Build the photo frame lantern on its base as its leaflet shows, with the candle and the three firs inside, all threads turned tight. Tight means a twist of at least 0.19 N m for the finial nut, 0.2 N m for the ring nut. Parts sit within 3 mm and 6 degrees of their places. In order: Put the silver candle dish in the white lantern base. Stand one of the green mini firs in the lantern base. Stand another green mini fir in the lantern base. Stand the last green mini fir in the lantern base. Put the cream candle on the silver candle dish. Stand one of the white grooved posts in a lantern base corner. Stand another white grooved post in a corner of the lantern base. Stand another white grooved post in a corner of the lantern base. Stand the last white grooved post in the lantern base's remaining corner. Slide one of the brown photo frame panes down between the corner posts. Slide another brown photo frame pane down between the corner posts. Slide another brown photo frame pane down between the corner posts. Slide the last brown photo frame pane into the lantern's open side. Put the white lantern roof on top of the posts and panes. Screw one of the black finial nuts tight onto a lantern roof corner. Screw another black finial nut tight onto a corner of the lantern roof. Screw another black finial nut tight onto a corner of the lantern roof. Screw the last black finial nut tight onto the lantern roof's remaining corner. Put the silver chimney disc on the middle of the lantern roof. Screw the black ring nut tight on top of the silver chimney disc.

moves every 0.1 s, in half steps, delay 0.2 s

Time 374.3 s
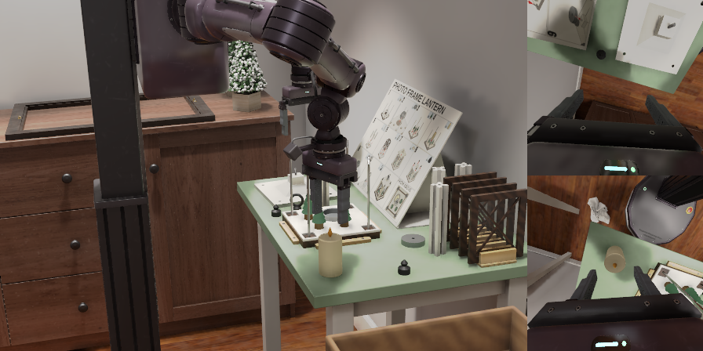C518 R523640605499600500439499579064e507537541 L519638770500600500410500456110e456535789

hold
hold
hold
R498508499
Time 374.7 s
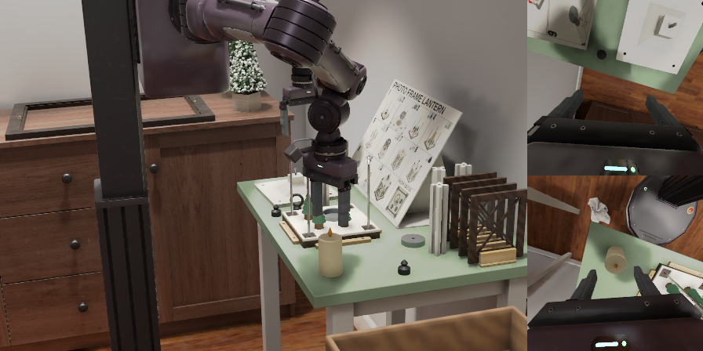C518 R523640606500600500439500579064e507538541 L519638770500600500410500456110e456535789

R497518501
R497530501
R498540499
R498544499
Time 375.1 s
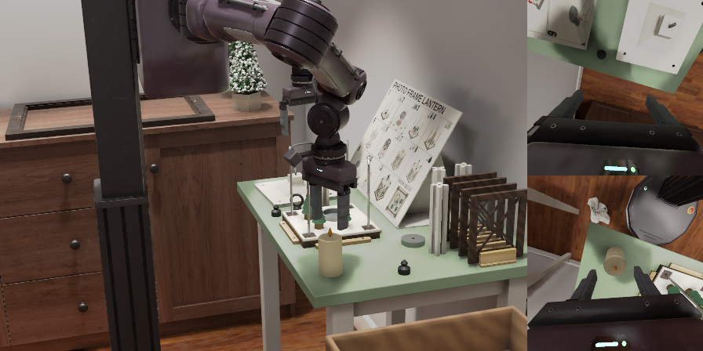C518 R523645606499600500439500579064e508539542 L519638770500600500410500456110e456535789

R498542499e511524510
R496534498
R498522499
R499510497
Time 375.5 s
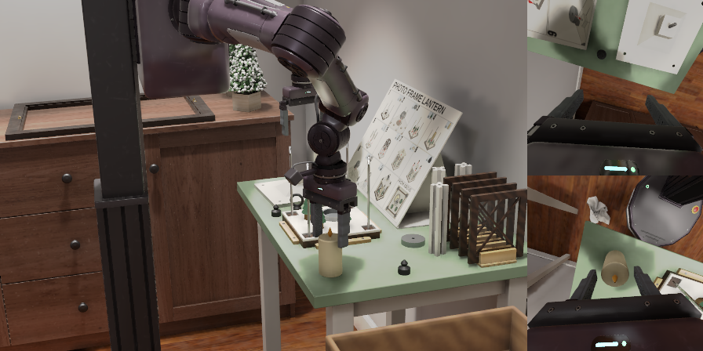C518 R523654606499600500439499579064e510543544 L519638770500600500410500456110e456535789

R498502499
hold
R498498499501500498460
R498498499501500498460
R498500499500500500460
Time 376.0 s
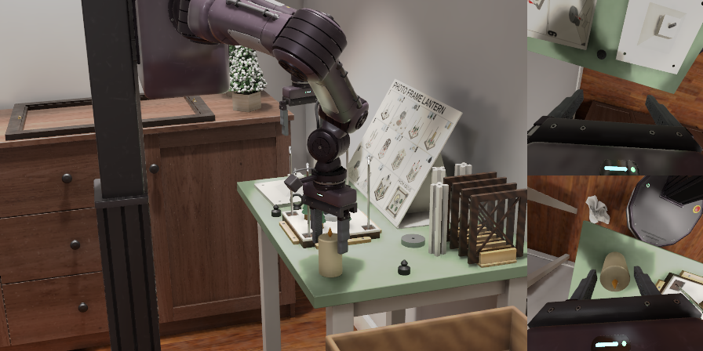C518 R523655606500600500439500579064e510544544 L519638770500600500410500456110e456535789

hold
hold
R498498499500500500460
R498498499500500500490
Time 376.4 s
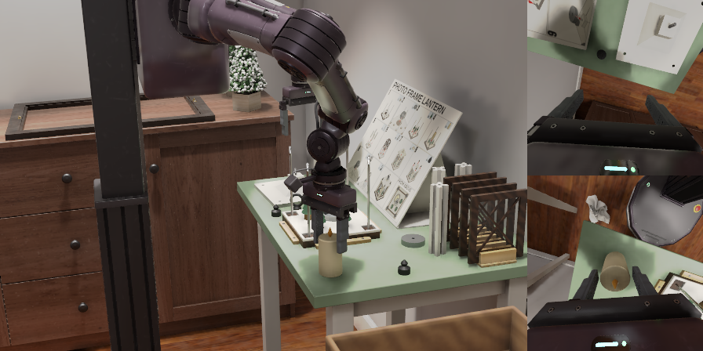C518 R523655606500600500439500579047e511544544 L519638770500600500410500456110e456535789

R498498499500500500490
R498498499500500500490
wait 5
R498484499
R499464502
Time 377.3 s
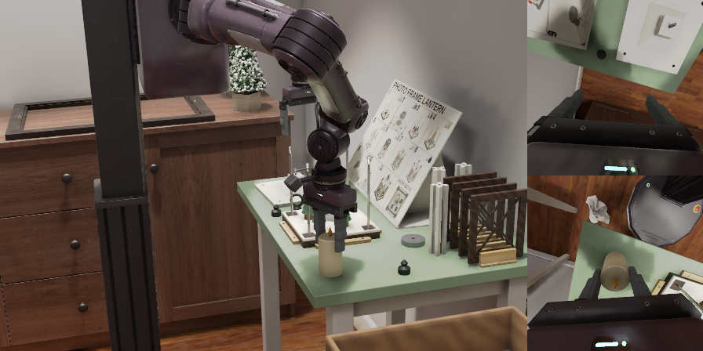C518 R523655606500600500439500579046e511544544 L519638770500600500410500456110e456535789

R500440513500498500500
R501422528500496500500
R503416547500494500500
R506422562498492499500e559474542
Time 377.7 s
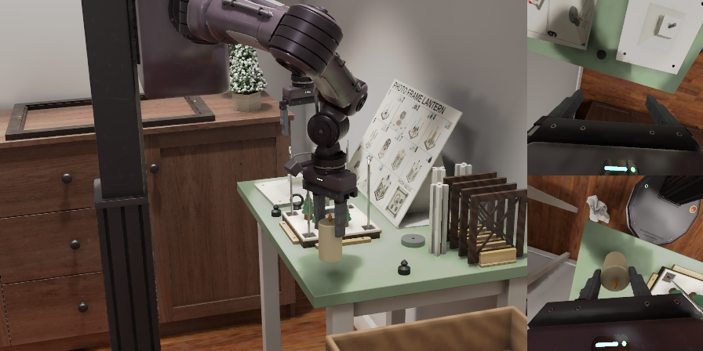C518 R523643609500600501438499578046e510541543 L519638770500600500410500456110e456535789

R508432574498490499500e577472561
R510442584500490500500e577466577
R510452589499488502500e577456590
R510460593500488500500e569444600
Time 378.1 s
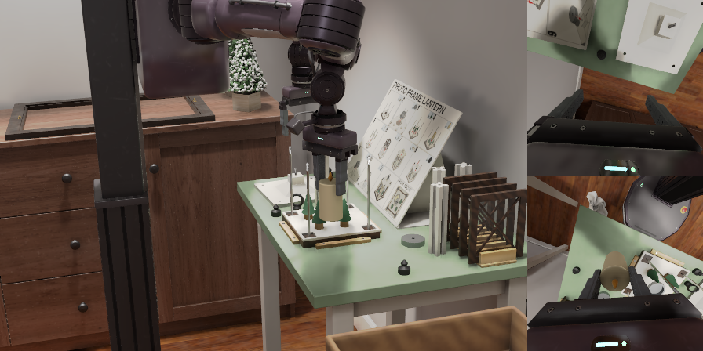C518 R525628625500600500433500574046e524534556 L519638770499600500410500456110e456535789

R509472595502488501500e555458601
R511482596502488501500e544480600
R511498596500488500500e539498606
R511516596500488500500e533510605
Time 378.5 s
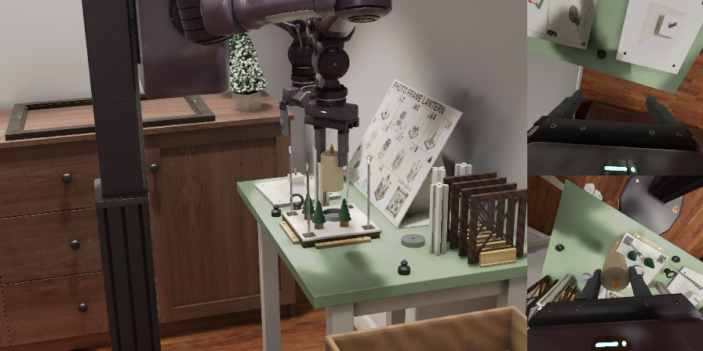C518 R528621646499600500426500567046e537526579 L519638770500600500410500456110e456535789

R511538587503488499500e522524595
R509556573503490499500
R505574550501494498500
R503580529501496498500
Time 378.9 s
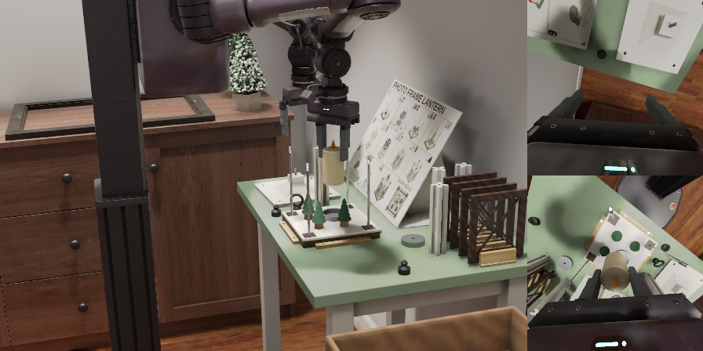C518 R530629666499600499420500560046e542530600 L519638770500600500410500456110e456534789

R502564510
R499542497
R498520495
hold
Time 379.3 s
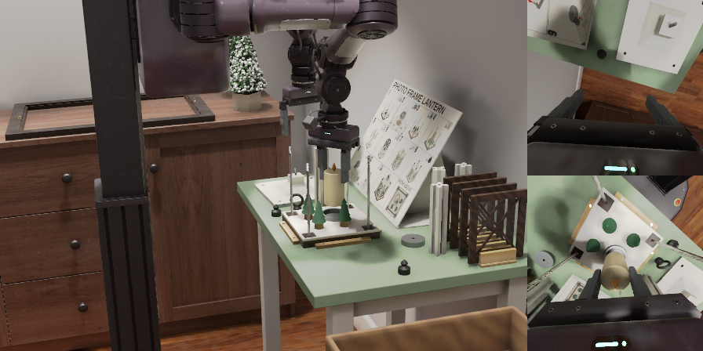C518 R531644671500600499419500559046e542539607 L519638770500600500410500456110e456534789

hold
hold
R496506498
R496514498501500503500
R496516498
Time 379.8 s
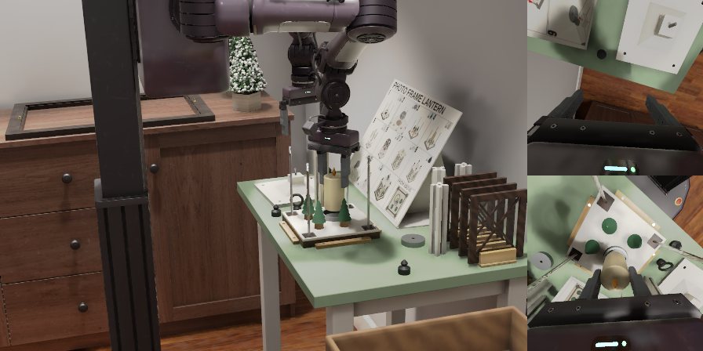C518 R531644670500600500419500559046e542540607 L519638770500600500410500456110e456534789

R499516497
R499516497
R498514499
hold
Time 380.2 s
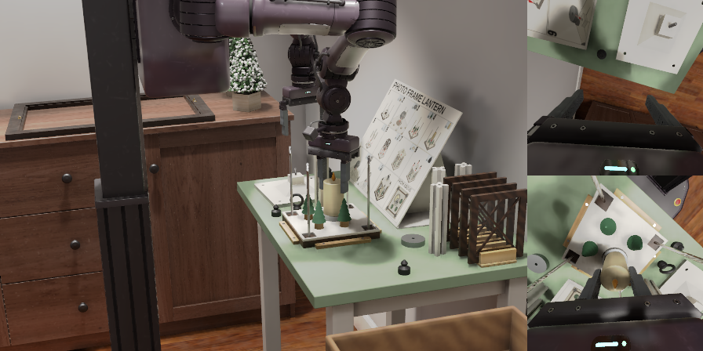C518 R530649670499600500419499559046e542543607 L519638770500600500410500456110e456534789

R496500498
hold
hold
R499502497500500500516
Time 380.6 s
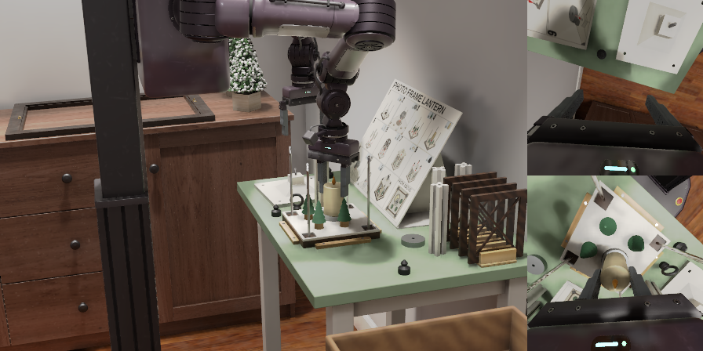C518 R530650670499600500419499559046e542543607 L519638770500600500410500456110e456534789

hold
hold
hold
hold
R496498498
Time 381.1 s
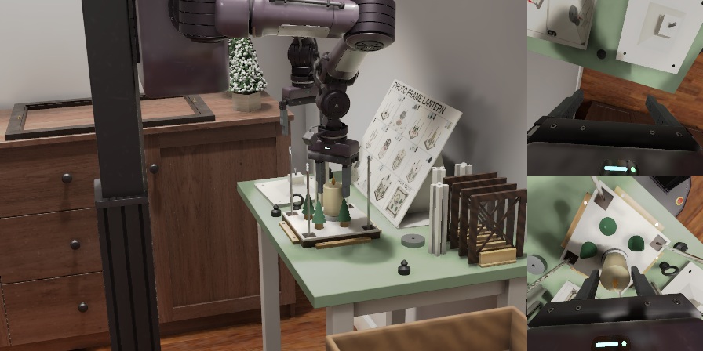C518 R530650670499600500419500559062e542544607 L519638770500600500410500456110e456535789

R496490498
R498474499
R499450497
R499426497
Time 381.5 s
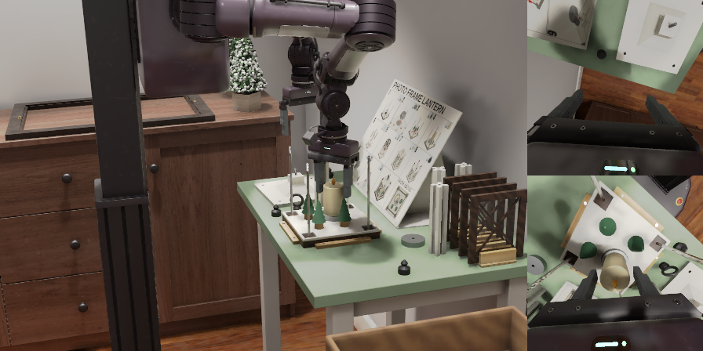C518 R530649670499600500419499559062e542542607 L519638770500600500410500456110e456534789

R498410504500492500500
R496404516500480500500e499440506
R492410532500464500480e493416535
R490424549498444499500e486410556
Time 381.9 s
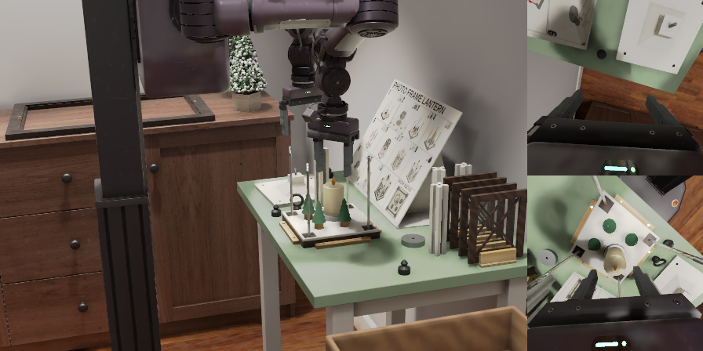C518 R530632671499600500417499555062e542532605 L519638770500600500410500456110e456535789

R491444561498432499500e483436566
R489466564500426500500e483466566
R491484565502426501500e482480568
R492502563500426500500
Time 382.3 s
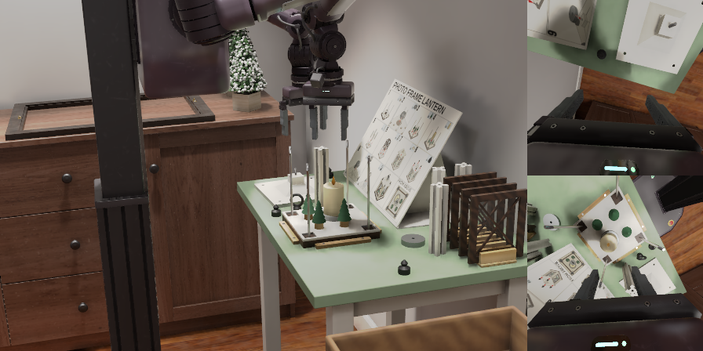C518 R528617683500600499401500514043e539517618 L518638770500600500410500456110e456535789

R489520560500430500500
R490538553501440498500e485528562
R493544535501458498500e490530545
R495540513502478501500
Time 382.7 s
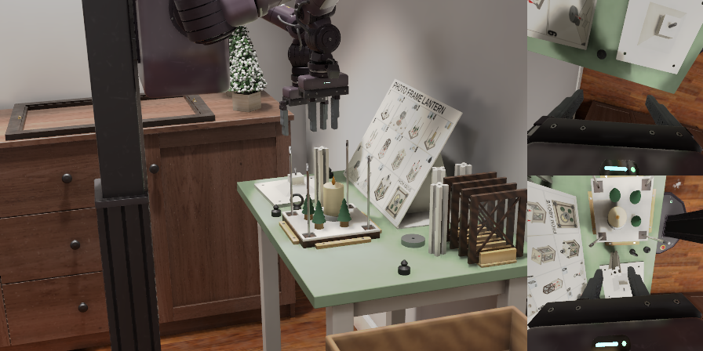C518 R526619698500600499408499460042e535518633 L519638770500600500410500456110e456535789

R499526502
R499510497
hold
hold
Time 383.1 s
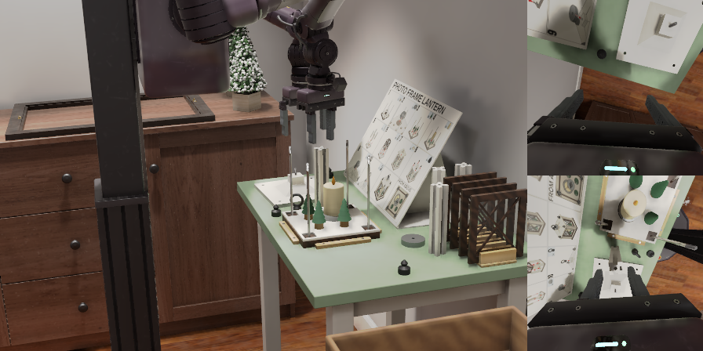C518 R526627702499600500415499447042e534521636 L519638770500600500410500456110e456535789

hold
R496510498
R495524497501502498500
R496538498
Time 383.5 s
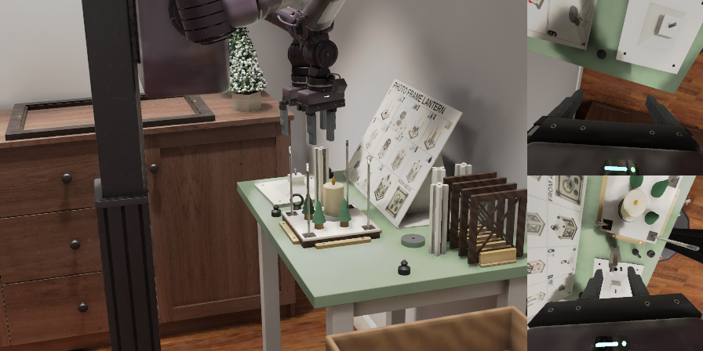C518 R526627701499600500415499447042e534522636 L519638770500600500410500456110e456535789

R498546499
R496542498
R497530496
R499514497
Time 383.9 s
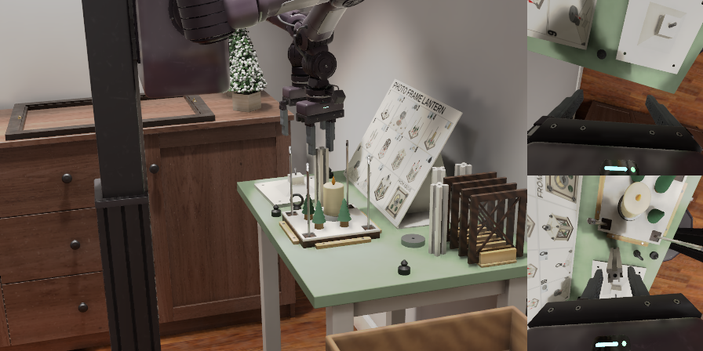C518 R525636702500600500415500448042e534528638 L519638770500600500410500456110e456535789

hold
hold
R497498496500500500460
R497498496500500500460
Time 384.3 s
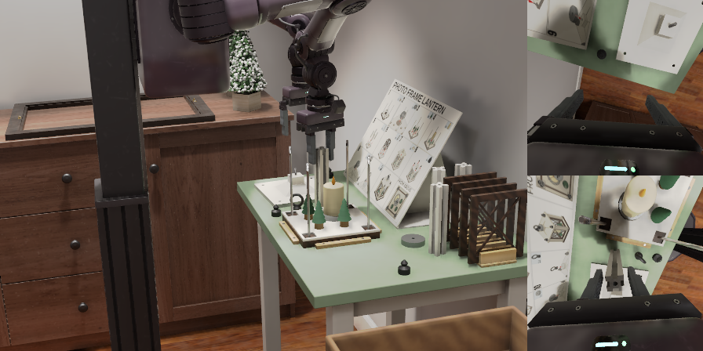C518 R525639701500600500415500448042e534530639 L519638770500600500410500456110e456535789

R499498497500500500460
R498498499500500500462
hold
hold
hold
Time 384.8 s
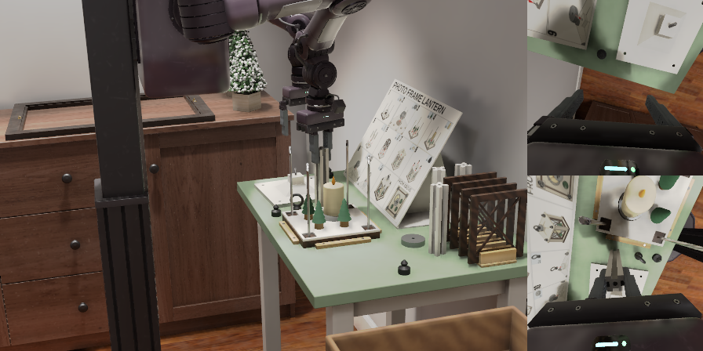C518 R525639702500600500415500448025e534530639 L519638770500600500410500456110e456535789

R499500497
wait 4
R499482497
R497462496
R496436495e498458490
R495416493500502500500e497444485
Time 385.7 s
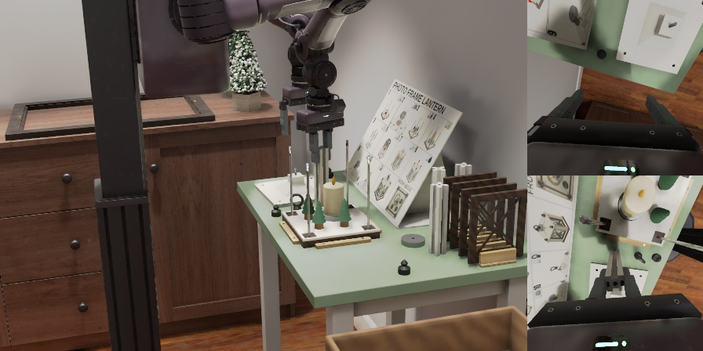C518 R525637702500600500415500448025e535527638 L519638770500600500410500456110e456535789

R492404489
R488400485500504500500
R483400480500508500500
R480402474500510500500
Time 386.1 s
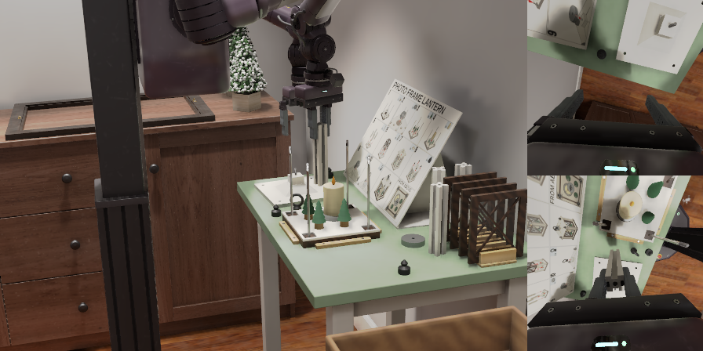C518 R524618700500600500414500449025e534515632 L519638770500600500410500456110e456535789

R473406465500512500500e485436465
R464412456497516501500e479430462
R454426446499520502500e479438455
R447444438500524500500e481450447
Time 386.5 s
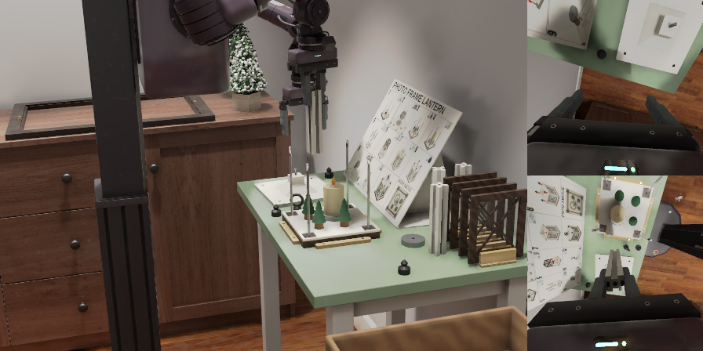C518 R519597694501600501410501456025e532501623 L519638770500600500410500456110e456535789

R448468436500524500500e491474452
R454492442499520502500
R471512465499512502500
R487520486499506502500
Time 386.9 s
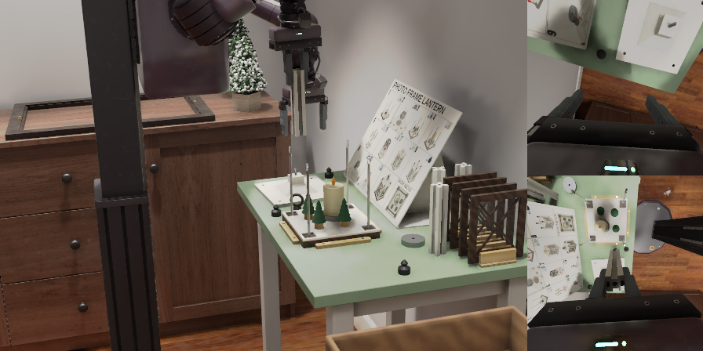C518 R509586681501600500404501472025e530495612 L518638770500600500410500456110e456535789

R496514495
hold
hold
R496498495
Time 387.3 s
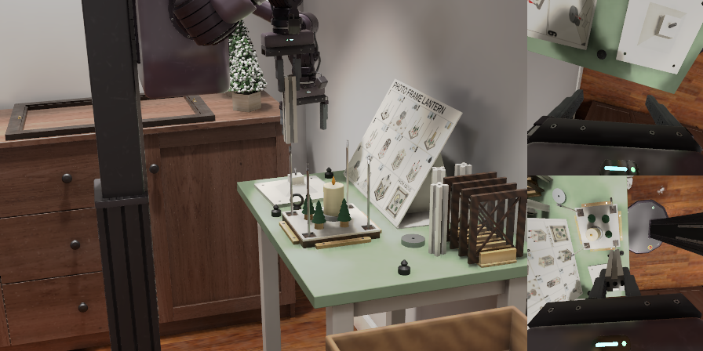C518 R506590678500600500403500477025e531496612 L519639770500600500410500456110e456535789

hold
R497502496
R497508496
R497510496
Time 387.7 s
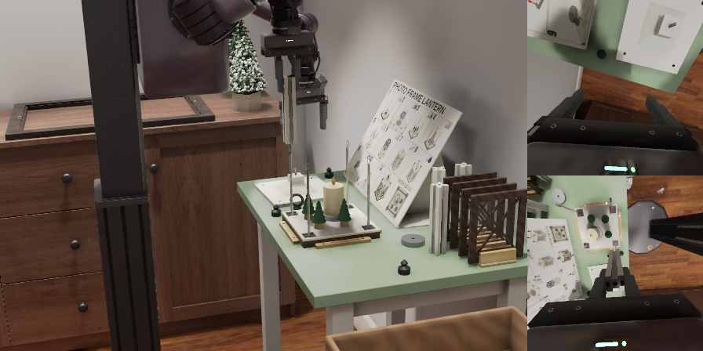C518 R506590678500600500403500477025e531496612 L519638770500600500410500456110e456535789

R497510496
R497510496
R496510498
hold
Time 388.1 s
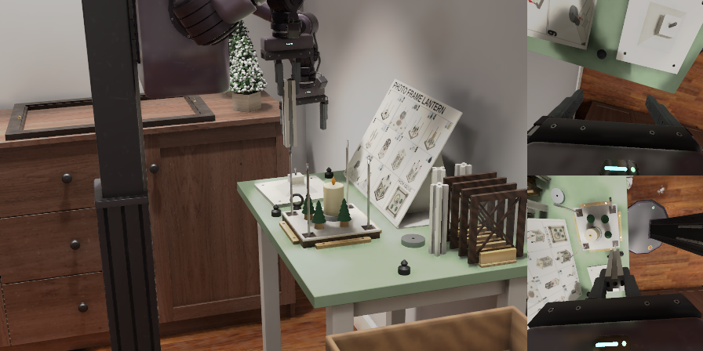C518 R506592678500600500403500477025e532498612 L519638770500600500410500456110e456535789

hold
R499498497
hold
hold
hold
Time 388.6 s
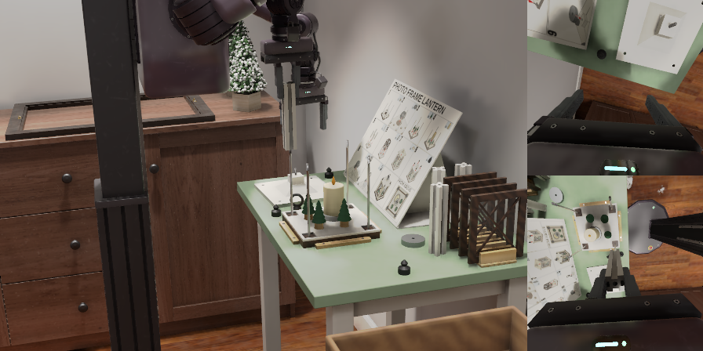C518 R506593678500600500403500477025e532498613 L519638770500600500410500456110e456535789

R499510497
R497524496
R496542498
R498556499e511526522
R499566497e512530524
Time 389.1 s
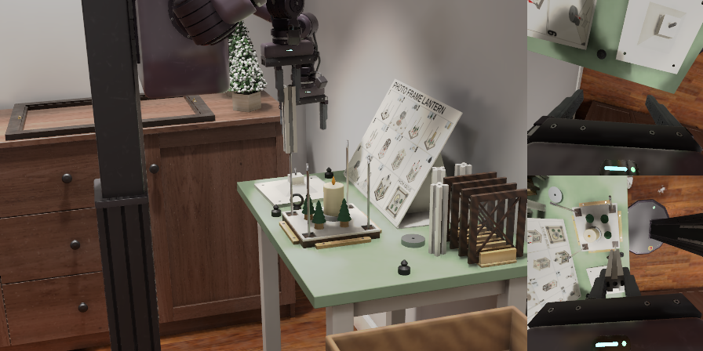C518 R506597678500600500403500477025e533501615 L519638770500600500410500456110e456535789

R499568497e512538524
R497570496e512542524
R497570496e513544523
R499570497e509542525
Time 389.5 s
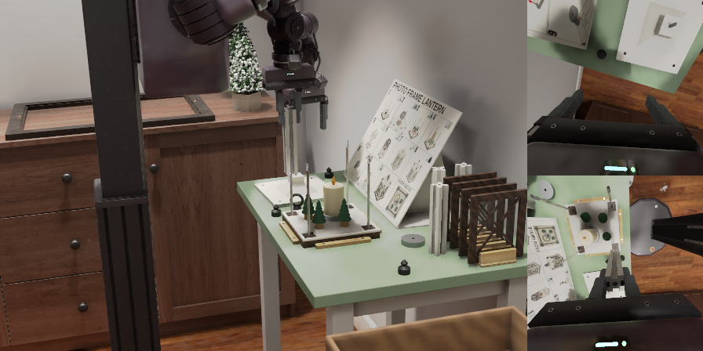C518 R506612678500600499403500476025e536509620 L519638770500600500410500456110e456535789

R499568497
R498558499
R497544496
R497530496
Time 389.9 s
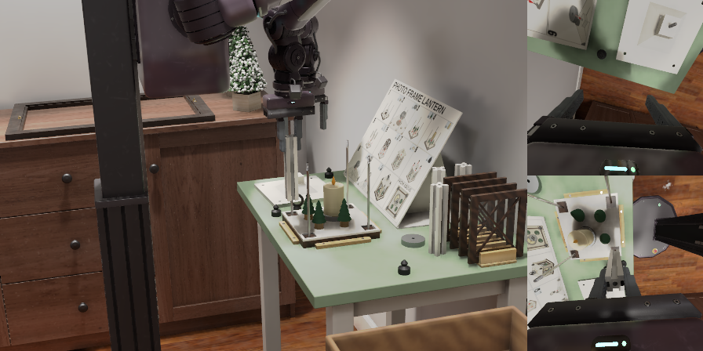C518 R506628678500600499403500477025e538518625 L519638770500600500410500456110e456535789

R499518497
R499512497
R496508498
hold
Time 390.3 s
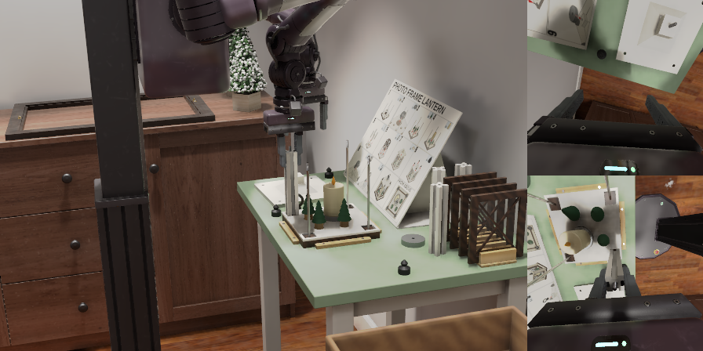C518 R506634678500600500403500477025e538522627 L519638770500600500410500456110e456535789

hold
R499500497500500500515
hold
hold
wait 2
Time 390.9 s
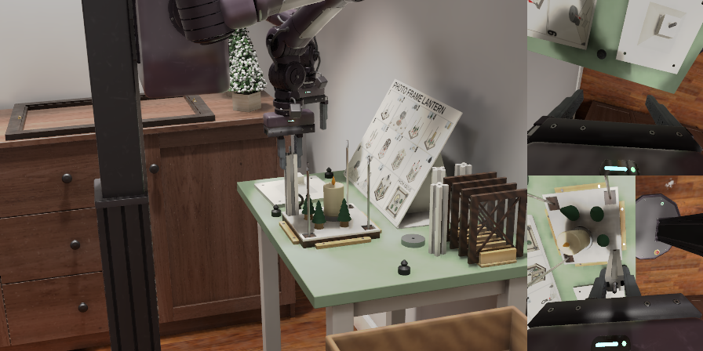C518 R506635678500600500403500476025e538522627 L519638770500600500410500456110e456535789

R498500499
hold
hold
R497490496
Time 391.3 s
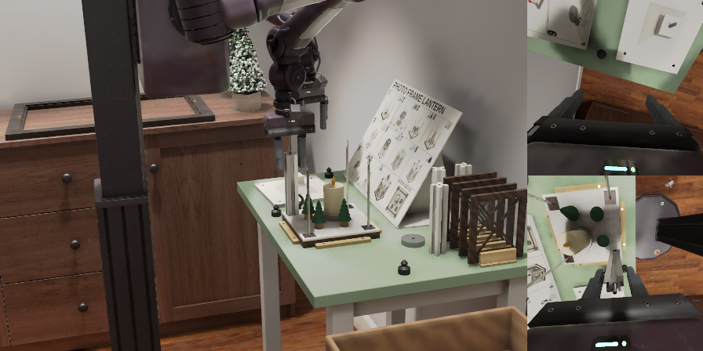C518 R506635678500600499403500477040e538523627 L519638770500600500410500456110e456535789

R497474496
R499452497e495464488
R499428497
R510422494
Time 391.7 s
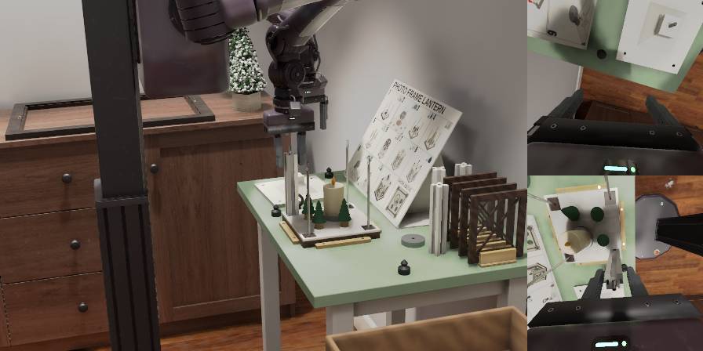C518 R506631678500600500403500477040e538518626 L519638770500600500410500456110e456535789

R532434487500504500500
R557452478499508502500
R581470470499510502500
R595484466500512500500e499486441
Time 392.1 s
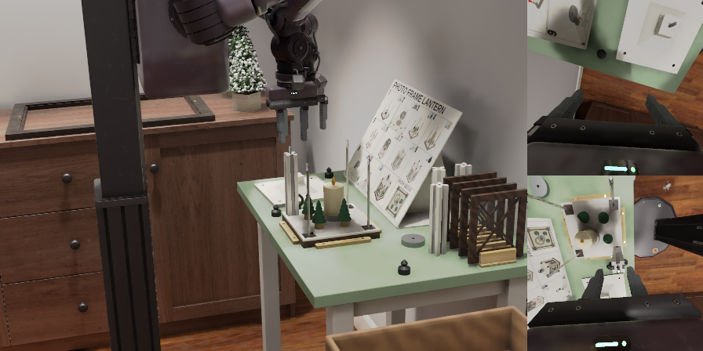C518 R511616676500600500402500479040e537509615 L518638770500600500410500456110e456535789

R599494466501512498500e498490452
R597500465501512498500e501500460
R597504465500512500500e502506467
R597510465500512500500e502510479
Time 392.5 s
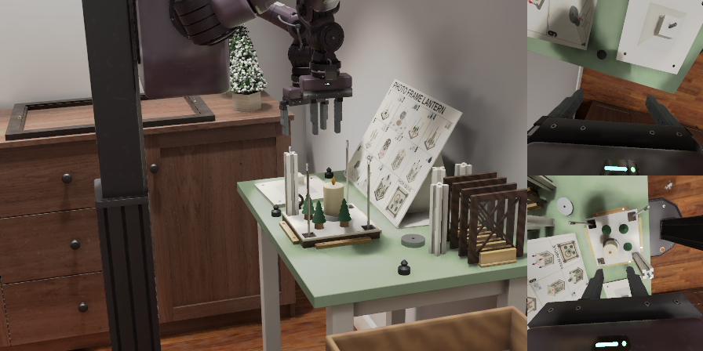C518 R532613670500600500401500487040e537508603 L519638770500600500410500456110e456535789

R597512465500512500500
R597514465501512498500
R597518465499512497500
R596520467498512499500
